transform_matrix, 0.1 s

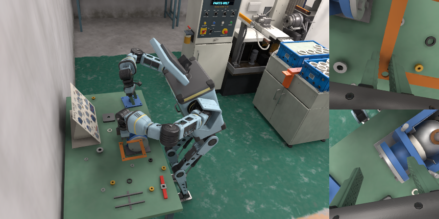R 401 -118 246, -26 16 -95, 37 93 5, 70. L 526 214 187, -1 2 -100, 1 100 2, 16. Base. Camera 676 1317 1357, -26 -73 -63, -96 27 8
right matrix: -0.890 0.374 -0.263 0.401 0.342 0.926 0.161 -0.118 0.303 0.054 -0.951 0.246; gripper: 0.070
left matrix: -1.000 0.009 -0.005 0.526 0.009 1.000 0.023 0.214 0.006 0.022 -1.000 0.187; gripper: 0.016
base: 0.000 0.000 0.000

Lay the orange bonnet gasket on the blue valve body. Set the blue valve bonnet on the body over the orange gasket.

right matrix: -0.919 0.323 -0.228 0.393 0.299 0.945 0.132 -0.169 0.258 0.053 -0.965 0.233
left matrix: -1.000 0.010 -0.008 0.513 0.010 1.000 0.024 0.166 0.009 0.024 -1.000 0.209; gripper: 0.000
